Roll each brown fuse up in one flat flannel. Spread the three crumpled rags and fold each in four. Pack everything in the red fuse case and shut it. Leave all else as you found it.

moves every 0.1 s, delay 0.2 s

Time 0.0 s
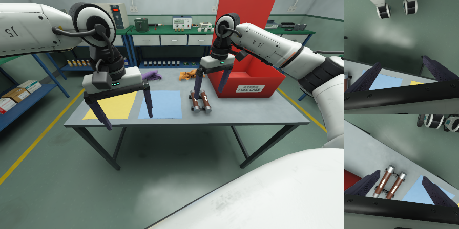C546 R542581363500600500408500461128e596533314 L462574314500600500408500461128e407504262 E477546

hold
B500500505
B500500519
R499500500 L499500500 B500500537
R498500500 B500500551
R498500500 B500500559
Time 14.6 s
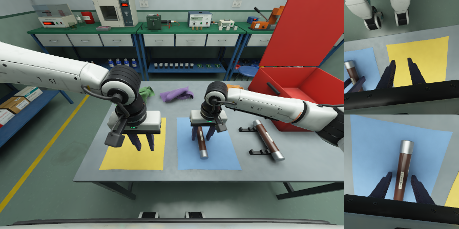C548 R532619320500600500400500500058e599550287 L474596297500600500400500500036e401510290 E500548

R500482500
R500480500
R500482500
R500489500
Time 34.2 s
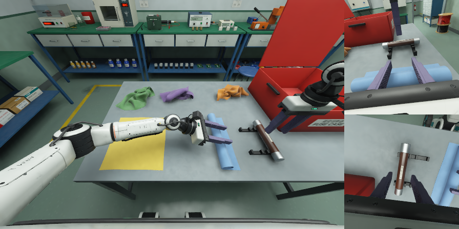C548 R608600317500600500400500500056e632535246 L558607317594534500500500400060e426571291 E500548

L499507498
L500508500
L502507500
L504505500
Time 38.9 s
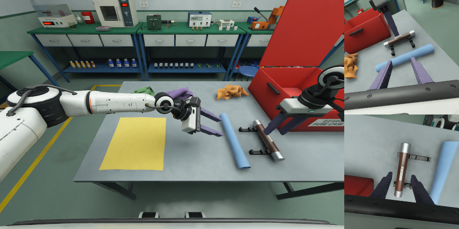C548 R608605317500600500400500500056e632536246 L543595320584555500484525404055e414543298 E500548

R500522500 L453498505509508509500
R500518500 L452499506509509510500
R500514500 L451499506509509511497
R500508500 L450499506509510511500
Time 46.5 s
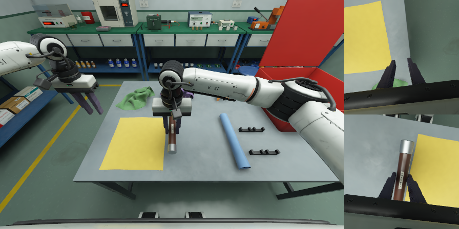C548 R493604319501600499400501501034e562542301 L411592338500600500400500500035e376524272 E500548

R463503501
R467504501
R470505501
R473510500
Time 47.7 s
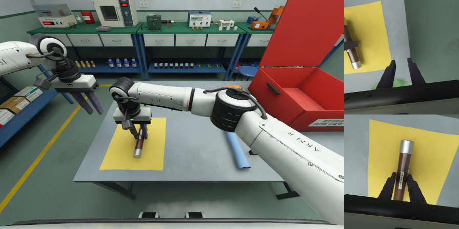C548 R462617320500600500400500500034e533546296 L411592338500600500400500500035e376524272 E500548

R500503500
hold
hold
hold
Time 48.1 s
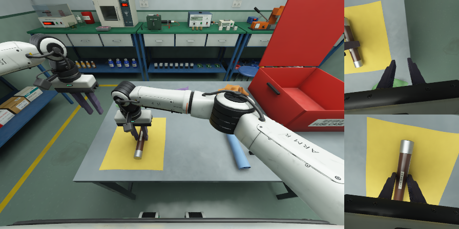C548 R462619320500600500400500500034e533547296 L411592338500600500400500500035e376524272 E500548

R500500500500500500510
hold
L501500500
hold
L501500500
hold
R501500500500500500509
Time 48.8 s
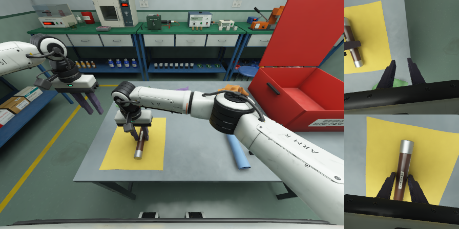C548 R462619320500600500400500500044e533547296 L412592339500600500400500500035e376524272 E500548

L501500500
R500500500
hold
R500500500500500500505
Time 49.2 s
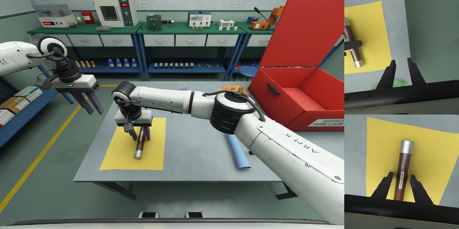C548 R462619320500600500400500500053e533547296 L412592338500600500400500500035e376524272 E500548

L501500500
R500496500 L502500500
R500490500 L502500500
R500486500 L502500500
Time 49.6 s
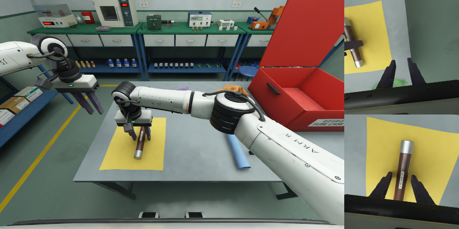C548 R462619320500600500400500500058e533547296 L412592338500600500400500500035e377524272 E500548

R500483500 L502500500
R500483499 L502500500
R500485500 L502500500
R501489499500500500497 L505500500
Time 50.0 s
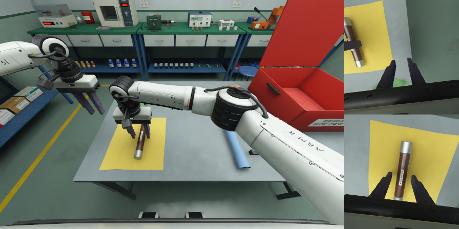C548 R462613320500600500400500501058e533543297 L413593338500600500400500500035e377524273 E500548

R502495497 L509501501
R506499492 L516502502
R510501486 L524503503
R515503480500500500493 L532504504
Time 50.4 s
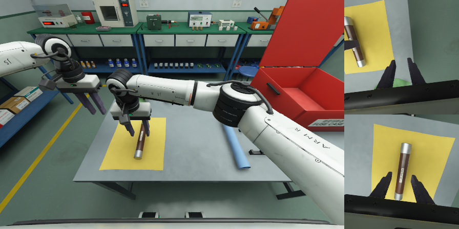C548 R462609319500600500400500501057e535542298 L416593339500600500400500500035e378524275 E500548

R518503475e522509504 L539506505
R521503472499500499497 L545507506
R522504471 L549508507
R521505471499500500496 L552509508e533500525
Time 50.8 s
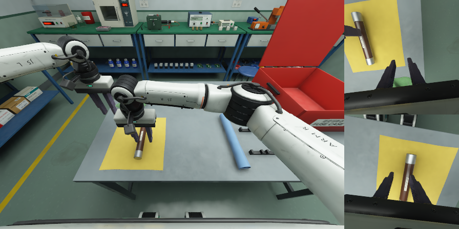C548 R469610309500600501400500501045e545545299 L431595341500600500400500500035e387524283 E500548

R520505473 L553510507e536500524
R518504477499500499496 L552511507
R515504481 L550512506
R511505488 L547511506
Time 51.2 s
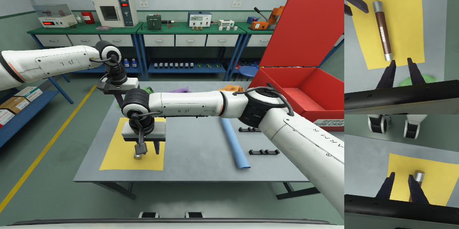C548 R478612297499600501400499500037e554548300 L454599344500600500400500500035e402525294 E500548

R506507494 L543511506
R503508498 L537512505
R502509499 L529512504
R501510500 L520512503
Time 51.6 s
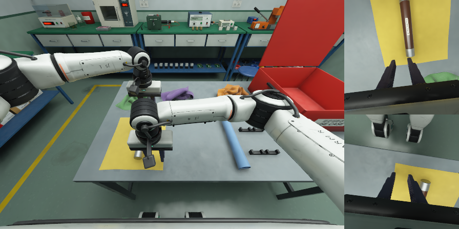C548 R482614293500600500400500500037e557549300 L474604346500600500400500500035e418528300 E500548

R501510500 L512512502
R501510500 L507514500
R500508500 L504516500
R500505500 L502517500
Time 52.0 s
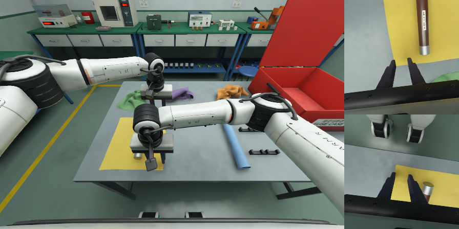C548 R483618292500600500400500500037e558551299 L482610347500600500400500500035e425532301 E500548

L502517500
R500501500 L502515500
L501513500
L500509500
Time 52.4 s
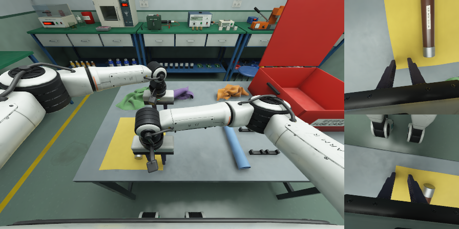C548 R483620292500600500400500500037e558552299 L484617347500600500400500500035e426536301 E500548

hold
hold
L500500500
hold
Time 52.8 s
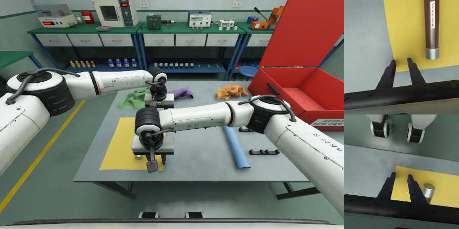C548 R483620292500600500400500500037e558552299 L484620347500600500400500500035e426537301 E500548

R500501501 L500501500
R499502500 L500502500
R499503500 L500502500
R499502500500500500497
R499502500500500500493 L499502500500500500495
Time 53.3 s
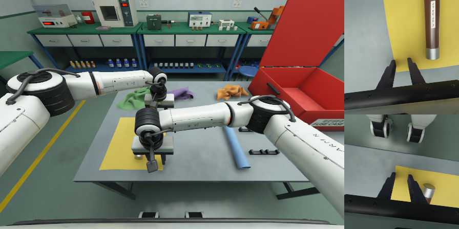C548 R483621293500600500400500500037e557552299 L484621347500600500400500500035e426537301 E500548

R498502500 L498502500
R498502500500500500495 L497502500500500500490
R497502500 L496502500
R497502500500500500495 L495502500500500501490
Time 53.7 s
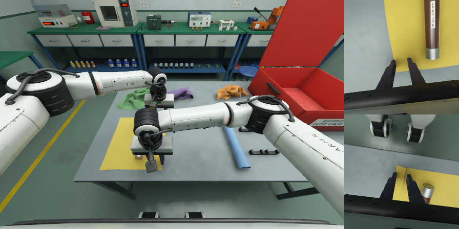C548 R482621293500600500400500500025e556552299 L483621347501600500400501500035e426537301 E500548

R497502500 L496502500499500501495
R497502500500500501495 L496502500499500500490
R497502500 L496502500
R497502500500500500495 L496502500500500500494
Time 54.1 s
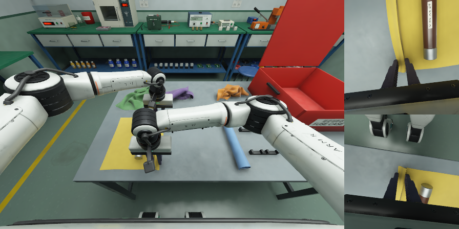C548 R481621293500600500400500500015e555552299 L482621347500600500400500500016e425537301 E500548

R497502500 L496502500
R497502500500500500495 L496502500500500501495
R496502500500500500495 L495502500500500501495
R496502500 L496502500
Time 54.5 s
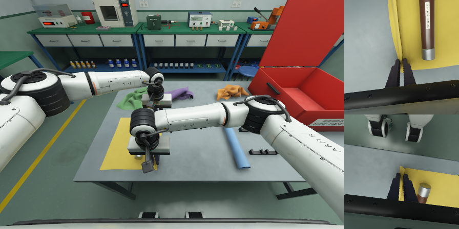C548 R480621293500600500400500500008e554552299 L481621347500600500400500500007e424537301 E500548

hold
hold
hold
R499498500 L497498500
R499493500 L496494500
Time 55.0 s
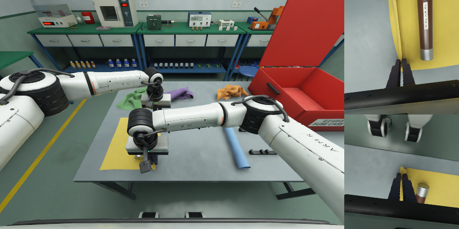C548 R479621293500600500400500500008e553552299 L480621347500600500400500500007e423537301 E500548

R498489500 L496489500
R498487499 L496487500
R496487499 L495487501
R493487500 L493487500
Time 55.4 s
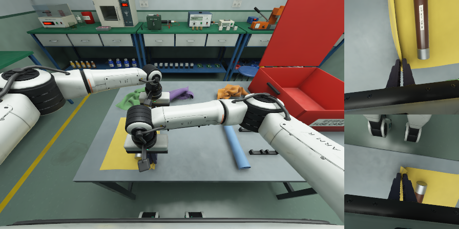C548 R478617293500600500400500501007e553550299 L478616347500600500400500500007e421535300 E500548

R490488500 L490487500
R489488500 L489488500
R487490500 L487490500
R486491500 L486491500
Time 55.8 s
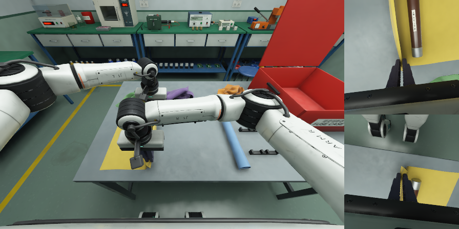C548 R474611293500600500400500500007e549547300 L474611347500600500400500500007e418532300 E500548

R485493500 L485493500e488494496
R484495500 L485496500e489493496
R485498500 L485499500
R486501500 L485501500
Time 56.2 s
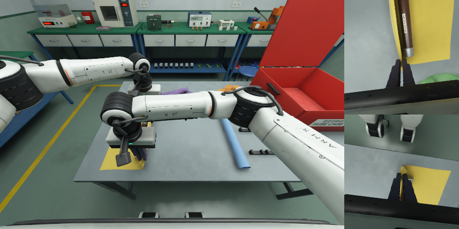C548 R467608293500600500400500500007e542545299 L468608347500600500400500500007e412529298 E500548

R487503501 L486502500
R488504500 L488504500
R489504500 L490504500
R491504500 L492504500
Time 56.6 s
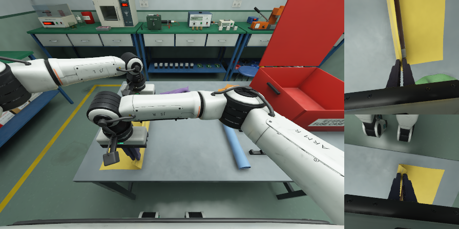C548 R462608293500600500400500500007e536545297 L462608347500600500400500500007e408529296 E500548

R493503500 L493504500
R495503500 L495503500
L497502500
hold
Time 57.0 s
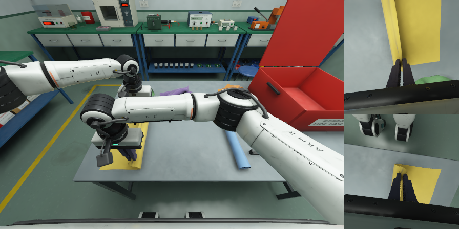C548 R458610293500600500400500500007e533545296 L459610347500600500400500500007e406530295 E500548

R500500500 L500500500
hold
R499500500500500500513 L500500500500500500513
R497500500500500501500 L498500500500500501500
R495500500500500502527 L495500500500500502527
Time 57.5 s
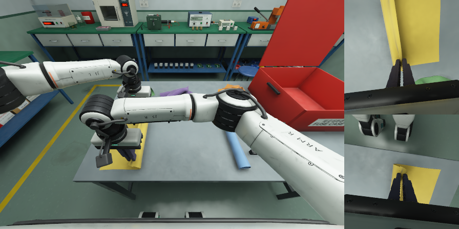C548 R458610293500600500400500500007e533545296 L458610347500600500400500500007e406530295 E500548

R493500500499500503500 L493499501500500503500
R492499500500500505529 L491499500500500504522
R490499500500500505500 L490499500500500505500
R488499500500500505500 L488498500500500506500
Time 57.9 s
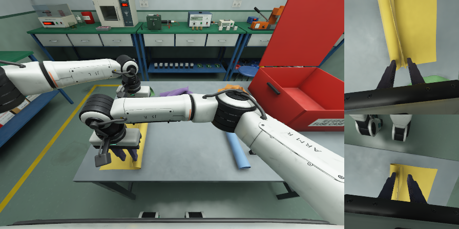C548 R455610293495600500400495500047e533546296 L455610347496600500400496500046e406529295 E500548

R486499500500500506500 L487499500500500506500
R486498500500500506500 L486499500500500506500
R487499500500500506500 L487499500500500506500
R487499500500500506500 L487499500500500505500
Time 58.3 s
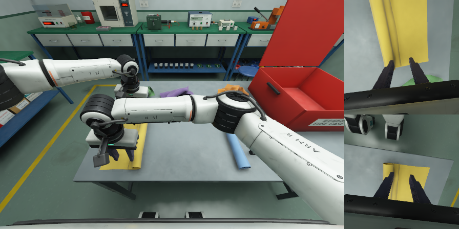C548 R449609293487599500401487500047e533547296 L450609347487599500401487500046e406528296 E500548

R489499501500500505500 L488499500500500504500
R491500500500500504500 L491499500500500504500
R495500500 L495500500
hold
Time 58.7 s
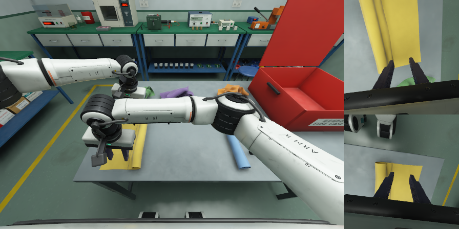C548 R445609293480598500402480500047e533548296 L445609347480598500402480500046e407527296 E500548

hold
hold
hold
hold
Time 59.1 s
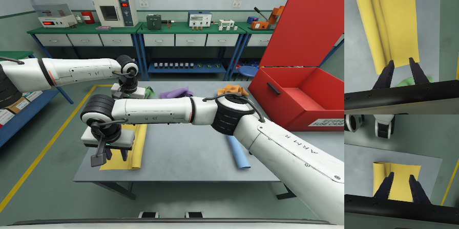C548 R444609293479598500402479500047e533548296 L444609347479598500402479500046e406527296 E500548

hold
R504495501499504502507e510503502 L496495501500500499500
R509489503499507505514e518506504 L491489503500500498500
R511485505498508506500e524505505 L489485504500500497500
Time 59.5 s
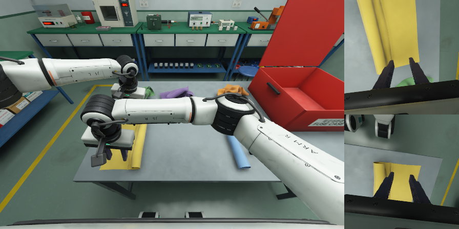C548 R445608293478598500402478503047e535549296 L444608347480598500402480500046e406527295 E500548

R512484506497510507521e526501506 L487484505500500497500
R512486506496511507500e527503505 L487483506500500497500
R511488506496511507505 L489484506500500497500
R508493506496510507500 L491486507500500498500
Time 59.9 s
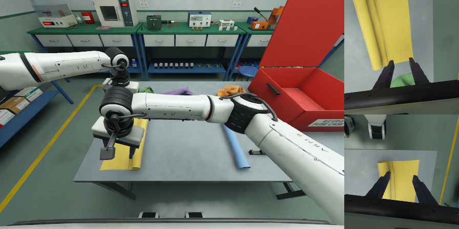C548 R450602296468595500407468518068e546551298 L438602350484599500401484500046e401524293 E500548

R506497507495510508504 L492488509501500498500
R506500508495511508500 L494489512503501498500
R505500508495512508504 L495490514504501498500
R504500508494512509500 L495490517506500498500
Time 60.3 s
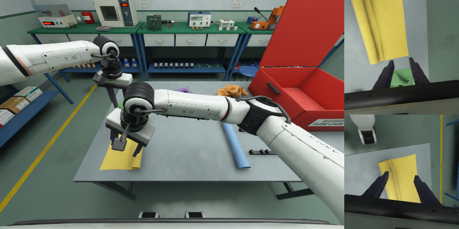C548 R453600299457590500416460535077e556555298 L435596354488599502401488501046e399522291 E500548

R504501509493512509504 L494490520507500498497
R504501509492512509500 L494490522509501498500
R504501509491512509504 L495490523510501497500
R504500509491512510500 L496490524510501497500
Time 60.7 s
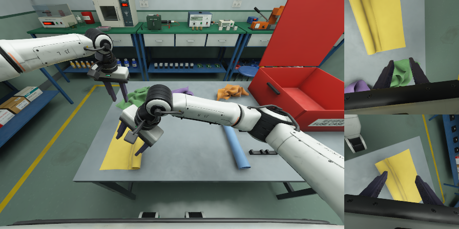C548 R455600302445583500430454555085e565562295 L432591362491599513400491500043e398521290 E500548

R504500509491512510505 L496491526511501498500
R503500510490512510500 L496492526512501498500
R503501510489511510504 L495492525512500498500
R503501510489511510500 L496492525511500498500
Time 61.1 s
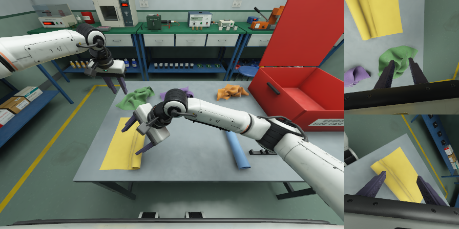C548 R457600307433574500449454573094e573569291 L431587373496596529400495501043e396521289 E500548

R503501510489511509504 L497493524511500499500
R503500509489510509500 L497494523511501499500
R502500508489509510504 L497494522511501498497
R502501509489508509500 L497494520510500498500
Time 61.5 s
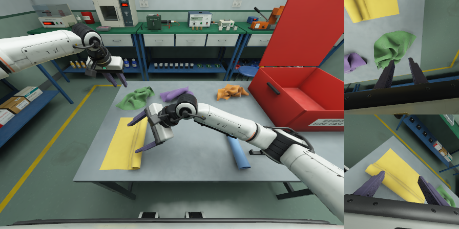C548 R458600311423564500468462587102e578575285 L429584384498590544400497501043e394522289 E500548

R502501509490508508504 L498495517508500499500
R502501508490507508500 L498495515507500499500
R502501507490506508504 L499496512506500499500
R501501507491506507500 L499498506
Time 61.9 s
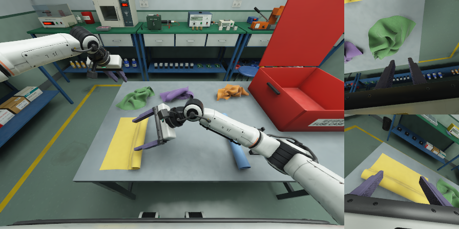C548 R459600315415553500484474595110e581580280 L428582392500583555400500501040e393524288 E500548

R501501506492505506504
R501501505492504506500 L500500500
R500500505493503505500
R500501504495503504500
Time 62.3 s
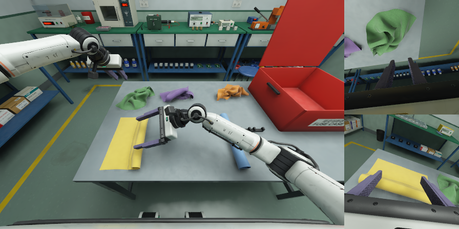C548 R460601317410544500493485599118e582584276 L428581393500582557400500501040e393524288 E500548

R500502503495502504500
R499505502496502503500 L500500500
R498507502497502503503
R498509502497502502500
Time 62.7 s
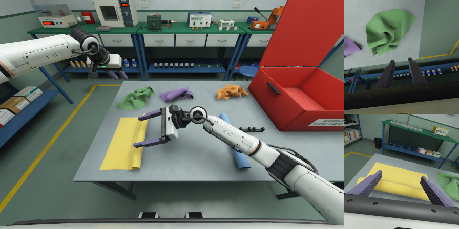C548 R460602319408539500497493600118e582586274 L428581393500582557400500501040e393524288 E500548

R498511502496501502500
R497511501497501502500
R497511502498501502500
R498509501498501502500
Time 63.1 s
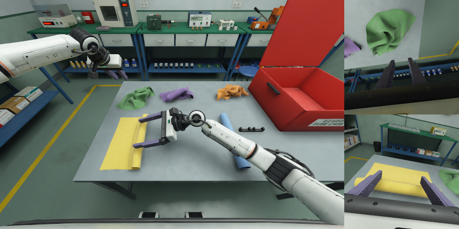C548 R459607319407536500500498600121e580589272 L428581393500582557400500501040e393524288 E500548

R499507501
R499503501
hold
R500501500500500500497
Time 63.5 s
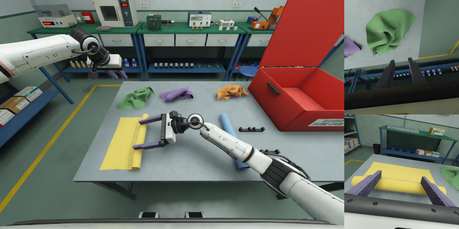C548 R458609320406534500500500600121e578590271 L428581393500582557400500501040e393524288 E500548

R500501500500500500509
hold
hold
hold
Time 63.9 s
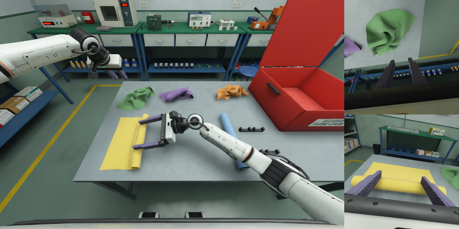C548 R458609320406534501501500600118e578590271 L428581393500582557400500501040e393524288 E500548

hold
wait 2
R499501500
R498501500
R496501500
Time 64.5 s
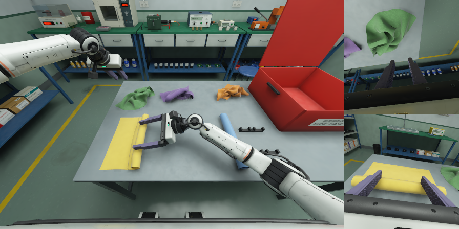C548 R458609320406534501501500600120e578591271 L428581393500582557400500501040e393524288 E500548

R495502500
R494502500
R492502500
R489503500
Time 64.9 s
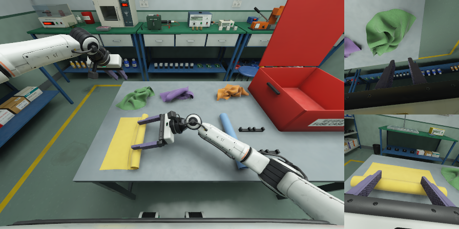C548 R455610320406534500500500600120e576591271 L428581393500582557400500501040e393524288 E500548

R488503500
R487503500
R487503500
R489503500
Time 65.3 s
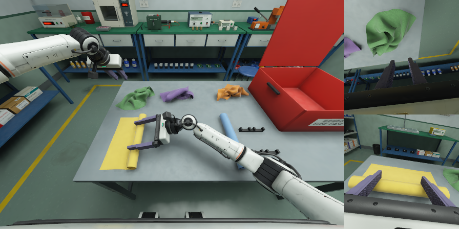C548 R450611320406534500500500600120e572591273 L428581393500582557400500501040e393524288 E500548

R492502500
R495502500
hold
hold
